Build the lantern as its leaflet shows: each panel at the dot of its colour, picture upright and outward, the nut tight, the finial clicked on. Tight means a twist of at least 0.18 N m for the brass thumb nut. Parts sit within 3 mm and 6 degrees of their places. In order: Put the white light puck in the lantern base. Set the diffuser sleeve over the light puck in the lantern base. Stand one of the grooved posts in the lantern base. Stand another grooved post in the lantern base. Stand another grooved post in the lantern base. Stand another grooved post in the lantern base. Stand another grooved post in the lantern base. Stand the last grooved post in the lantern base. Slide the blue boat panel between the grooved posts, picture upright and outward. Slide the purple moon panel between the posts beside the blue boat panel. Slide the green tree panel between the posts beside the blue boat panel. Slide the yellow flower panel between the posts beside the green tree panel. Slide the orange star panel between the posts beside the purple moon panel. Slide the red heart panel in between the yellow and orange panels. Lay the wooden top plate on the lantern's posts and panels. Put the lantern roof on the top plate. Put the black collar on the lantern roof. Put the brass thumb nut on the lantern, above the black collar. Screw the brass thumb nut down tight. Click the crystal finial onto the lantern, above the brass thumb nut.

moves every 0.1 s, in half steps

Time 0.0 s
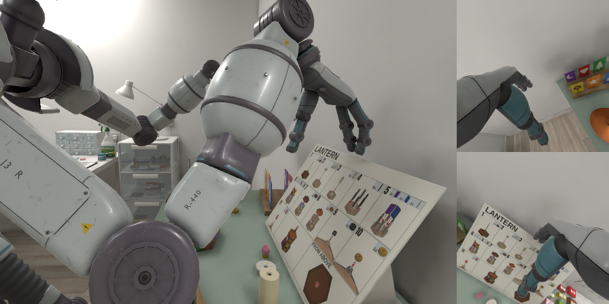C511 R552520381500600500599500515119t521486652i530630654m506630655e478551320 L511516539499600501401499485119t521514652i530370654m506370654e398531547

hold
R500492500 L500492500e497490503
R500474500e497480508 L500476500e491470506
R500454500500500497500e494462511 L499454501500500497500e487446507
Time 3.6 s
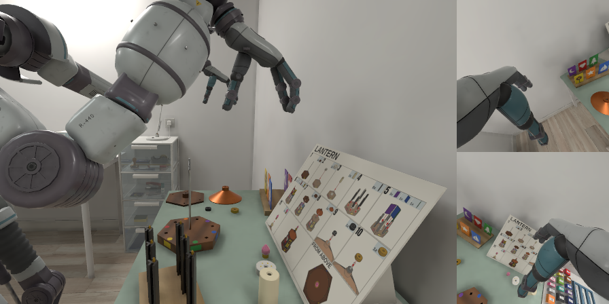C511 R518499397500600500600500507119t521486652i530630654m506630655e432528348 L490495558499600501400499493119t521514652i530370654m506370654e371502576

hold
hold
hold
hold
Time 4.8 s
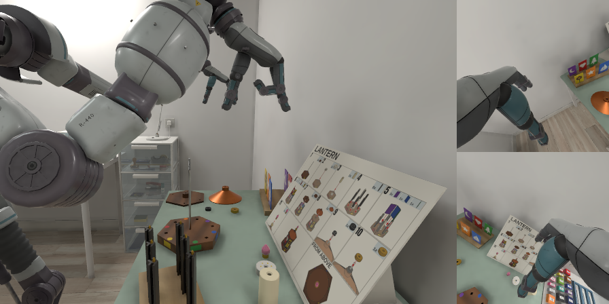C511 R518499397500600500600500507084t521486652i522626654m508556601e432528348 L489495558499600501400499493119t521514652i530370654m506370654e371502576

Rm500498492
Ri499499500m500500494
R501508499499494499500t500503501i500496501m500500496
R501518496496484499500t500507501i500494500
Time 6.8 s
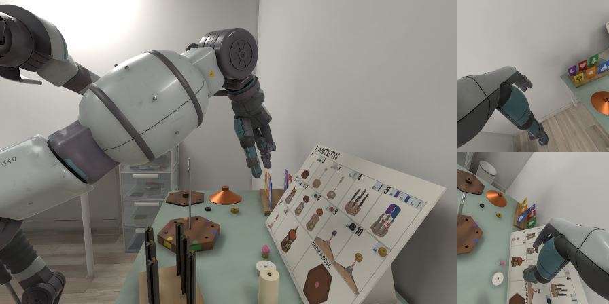C511 R520535387525596490538500593039t522517653i521599654m508554593e415535322 L489495559499600501400499493119t521514652i530370654m506370654e371502576

R502544487497462491500e485506484
R503542486497462491500e487504487
R500544486497462491500e487504487
R502542484500462492500
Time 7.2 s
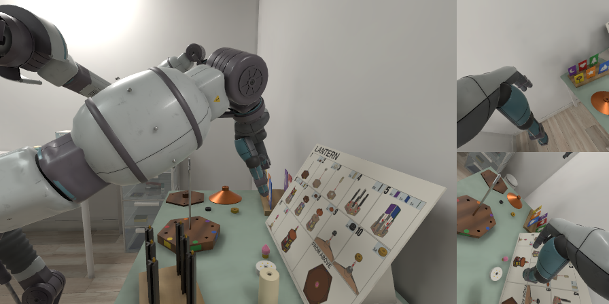C511 R520544385533594496510501599039t522517653i521599654m508554593e412536319 L489495559499600501400499493119t521514652i530370654m506370654e371502576

R502542487500462492500
R503542486500462492500
R502544487500462492500
R502544484502462490500
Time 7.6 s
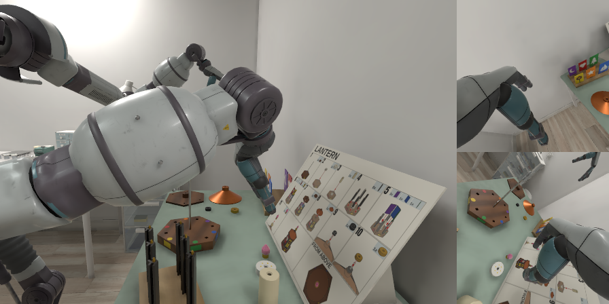C511 R521552382539592507482500598039t522517653i521599654m508554593e411536317 L489495558499600501400499493119t521514652i530370654m506370654e371502576

R502544484503462492500
R503542483503462492500
R503542486503462492500
R503542486503462492500
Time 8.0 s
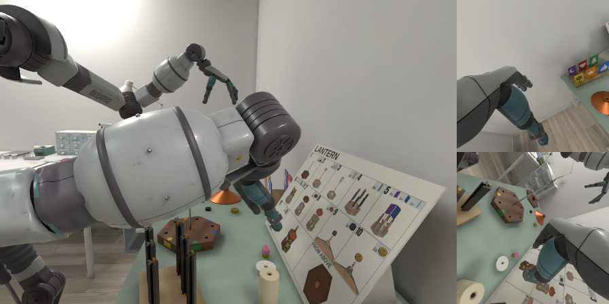C511 R521560379542589519459500591039t522517653i521599654m508554593e412535316 L489495558499600501400499493119t521514652i530370654m506370654e371502576

R503544486504462493500
R504544484504462493500
R503546486504464493500
R504546487504464493500
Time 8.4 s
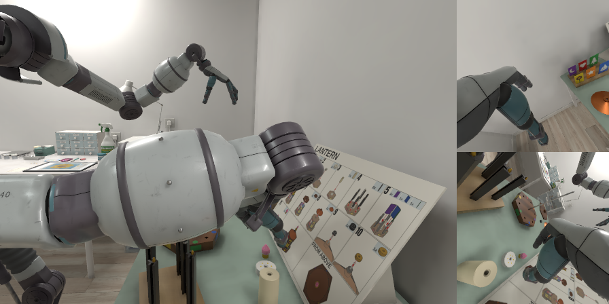C511 R522570377539585535433500574039t522517653i521599654m508554593e415533319 L489495558499600501400499493119t521514652i530370654m506370654e371502576

R504550490503470494500
R503550494501480499500
R500538497500490500500
R500516497
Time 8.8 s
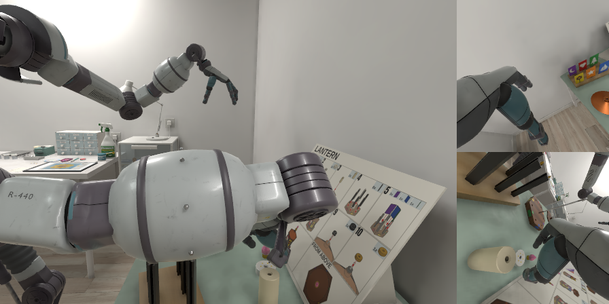C511 R523579375535584542424500565039t522517653i521599654m508554593e419532322 L489495559499600501400499493119t521514652i530370654m506370654e371502576

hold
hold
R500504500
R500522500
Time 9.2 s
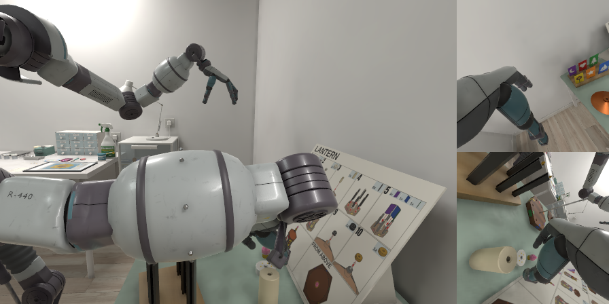C511 R523580375535584541424500565039t522517653i521599654m508554593e419532322 L489495558499600501400499493119t521514652i530370654m506370654e371502576

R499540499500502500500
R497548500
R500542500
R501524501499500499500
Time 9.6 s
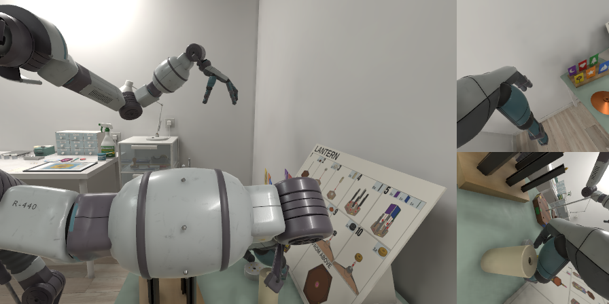C511 R523589375536584541425500566039t522517653i521599654m508554593e418533324 L489495558499600501400499493119t521514652i530370654m506370654e371502576

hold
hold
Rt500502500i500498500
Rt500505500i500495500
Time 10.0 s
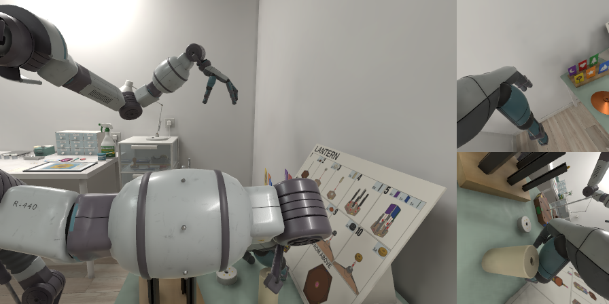C511 R523589375536584541425501566038t521518653i521598654m508554593e418534324 L489495559499600501400499493119t521514652i530370654m506370654e371502576

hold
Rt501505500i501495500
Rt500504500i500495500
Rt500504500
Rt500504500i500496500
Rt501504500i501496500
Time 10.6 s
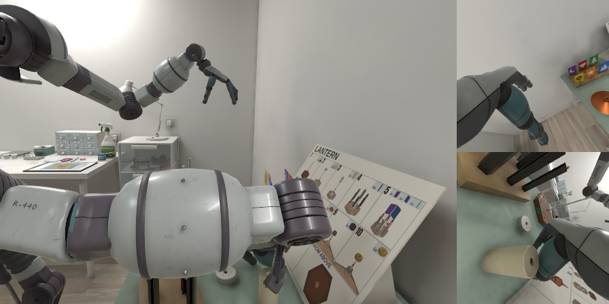C511 R522589375536584541425500566027t521526653i522592654m508554593e418533324 L489495559499600501400499493119t521514652i530370654m506370654e371502576

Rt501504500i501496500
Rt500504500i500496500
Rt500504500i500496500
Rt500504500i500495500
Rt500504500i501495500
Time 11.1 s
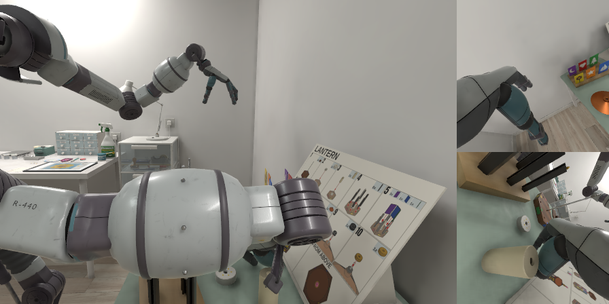C511 R522589375536584541425500566020t521531653i522589655m508554593e418533324 L489495559499600501400499493119t521514652i530370654m506370654e371502576

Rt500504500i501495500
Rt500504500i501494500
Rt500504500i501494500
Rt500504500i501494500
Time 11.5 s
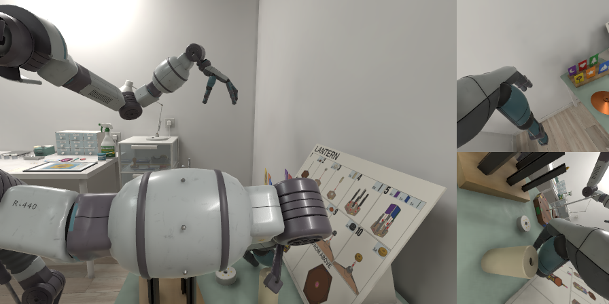C511 R522589375536584541425500566013t522536653i522585655m508554593e418533324 L489495559499600501400499493119t521514652i530370654m506370654e371502576

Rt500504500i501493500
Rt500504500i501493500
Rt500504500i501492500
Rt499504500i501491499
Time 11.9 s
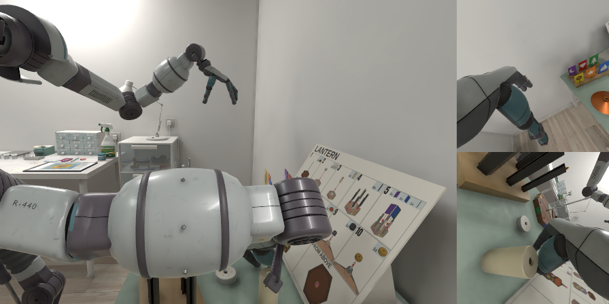C511 R522588375536584541425500566006t522541653i523580656m508554593e418533324 L489495559499600501400500493119t521514652i530370654m506370654e371502576

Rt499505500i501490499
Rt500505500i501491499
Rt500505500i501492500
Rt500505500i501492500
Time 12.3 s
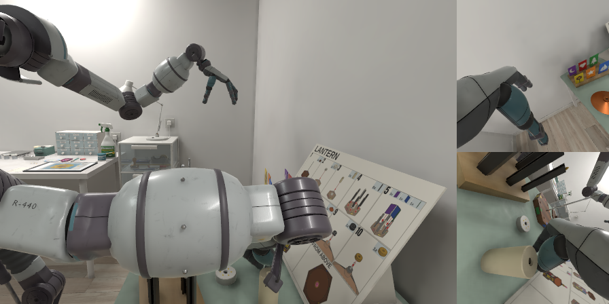C511 R522588375536584541425500566000t521547654i524573656m508554593e418533324 L489495559499600501400499493119t521514652i530370654m506370654e371502576

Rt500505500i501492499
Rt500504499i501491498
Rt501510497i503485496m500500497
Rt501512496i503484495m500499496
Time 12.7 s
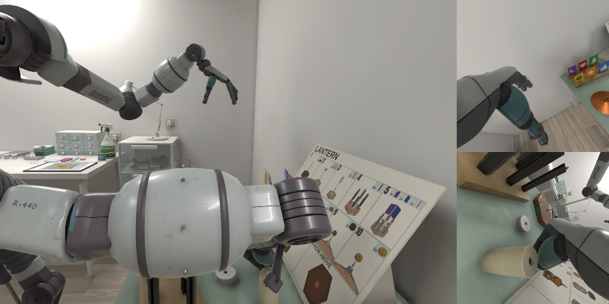C511 R522588375536584541425500566000t521551653i525567656m508554592e418533324 L489495559499600501400499493119t521514652i530370654m506370654e371502576

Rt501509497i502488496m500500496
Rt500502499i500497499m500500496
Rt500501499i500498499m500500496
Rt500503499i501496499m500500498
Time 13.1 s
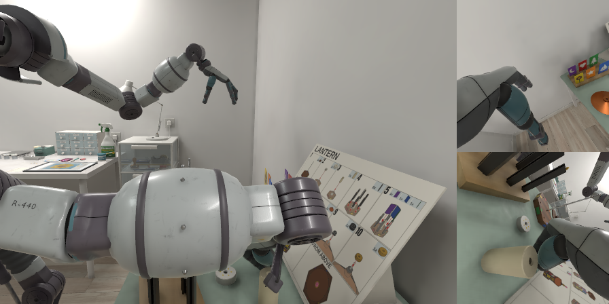C511 R522588375536584541425500566000t521550653i525567656m508554587e418533324 L489495558499600501400500493119t521514652i530370654m506370654e371502576

hold
R499490499499504501500t500498500i500501500m500500501
R496468499499512501500t500483501i498516502m500500504
R492452500500522500500t500471500i497530500m500500506
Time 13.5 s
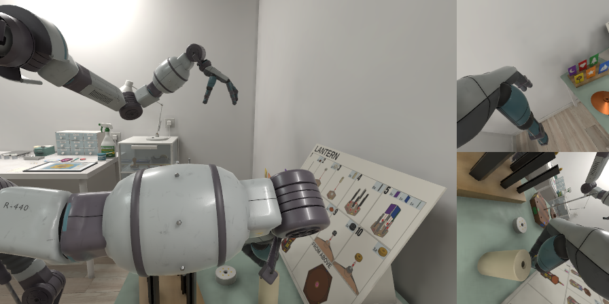C511 R522584375538584538429500570002t521540654i524572657m508554589e417534323 L490495559499600501400499493119t521514652i530370654m506370654e371502576

R486454500501532499500t501472500i497532499m500500506
R482462498501536499500t500481499
R483466497501538499500i499509498
R484472498501540499500
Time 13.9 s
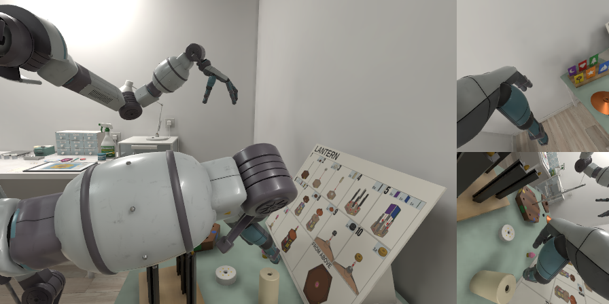C511 R519576374547584526449501586040t521517653i522599655m508554593e406539316 L489494558500600501400500493119t521514652i530370654m506370654e371502576

R484478498503540500500t500499500
R484482501503538500500
R484484498501538499500t500501500
R483490500500538500500
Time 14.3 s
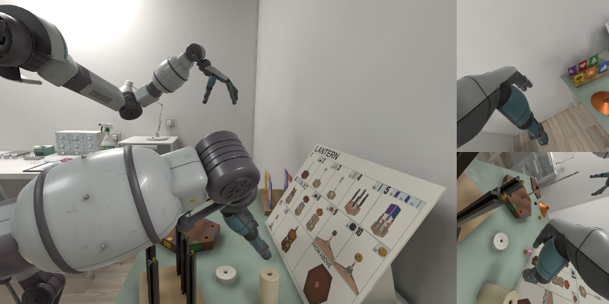C511 R516572374552584512476501597040t521516653i521600655m508554593e396544312 L489495559499600500400500493119t521514652i530370654m506370654e371502576

R484492498500538500500
R484494501501538499500
R484496501501540499500
R484498501501540499500
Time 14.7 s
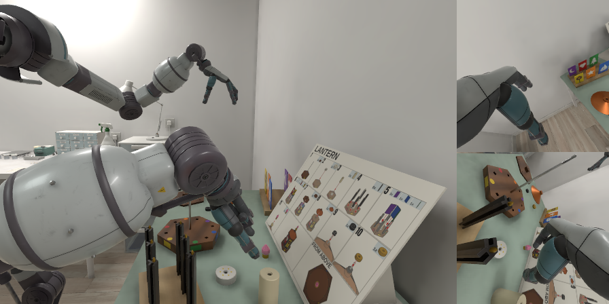C511 R513571374554584498504500600040t521517653i521600655m508554593e387549311 L489495558499600501400499493119t521514652i530370654m506370654e371502576

R486500500500538500500
R486502500500538500500e466530525
R487500501499538499500e467534535
R486502503499540499500
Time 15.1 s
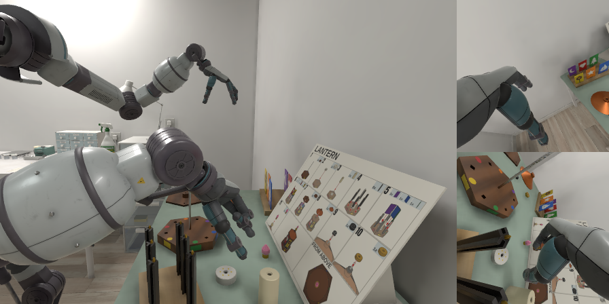C511 R510571373551584485528500596040t521517653i521600655m508554593e380555315 L489495558499600501400499493119t521514652i530370654m506370654e371502576

R487502501499540499500
R484504501500540500500
R486504500500538500500
R487506501497538500500
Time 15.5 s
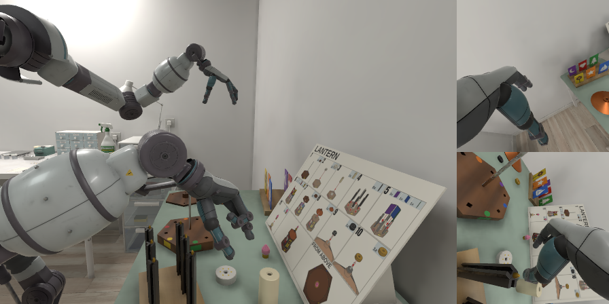C511 R507571373544584470557499582040t521517653i521600655m508554593e374561325 L489495558499600501400499493119t521514652i530370654m506370654e371502576

R487504501497540500500
R486506503499540501500
R486508503499540501500e485526573
R487508501497538500500e487524575
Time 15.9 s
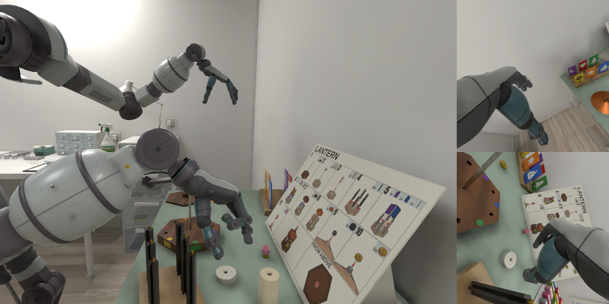C511 R504572373533585459578500563040t521517653i521600655m508554593e371567338 L489494558499600501400499493119t521514652i530370654m506370654e371502576

R487508501497538500500e492516558
R487510501497538500500e503506528
R490514501497538500500e505502526
R492524500499530501500e504502516
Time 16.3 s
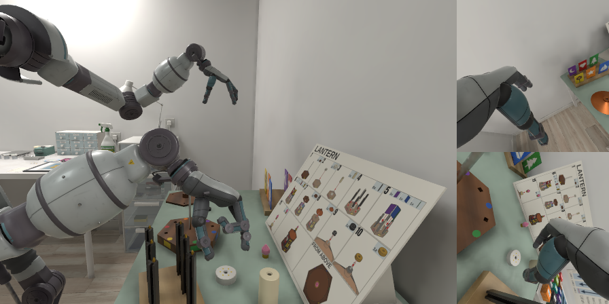C511 R501575372521584451592500539040t521517653i521600655m508554593e370569346 L489494558499600501400499493119t521514652i530370654m506370654e371502576

R494530503499520501500e504496493
R497526503497510500500e503496480
R500510500e503496489
Re501500496
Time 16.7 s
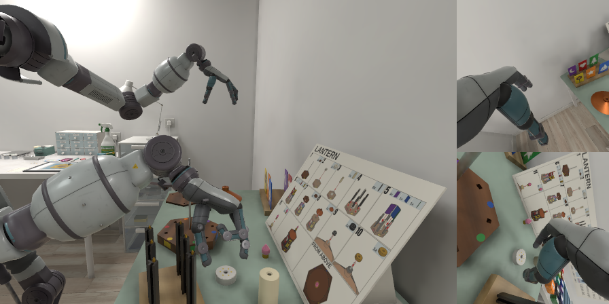C511 R500579372518584449594500533040t521517653i521600655m508554593e371569345 L489495558499600501400499493119t521514652i530370654m506370654e371502576

hold
R500502500
R501516501
R501536501
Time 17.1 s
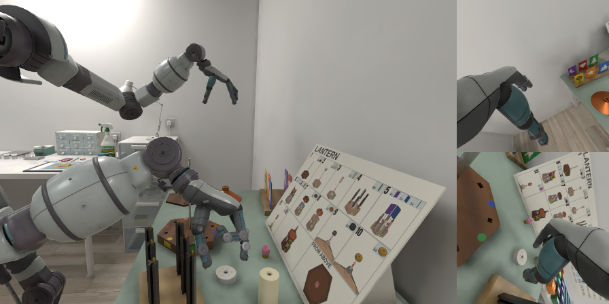C511 R501581372518584449594500533040t521517653i521600655m508554593e371569344 L489494559499600501400499493119t521514652i530370654m506370654e371502576

R500548503
R501544501
R500530500
R500514500
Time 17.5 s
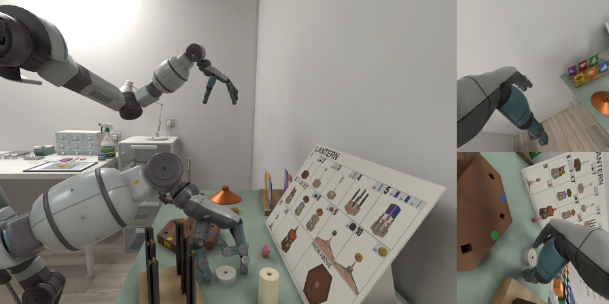C511 R501589372518584449594500533040t521517653i521600655m508554593e368569345 L489495558499600501400499493119t521514652i530370654m506370654e371502576

hold
Ri500499500
Rt500504500i500496500
Rt500505500i500495500
R500500500i500495500
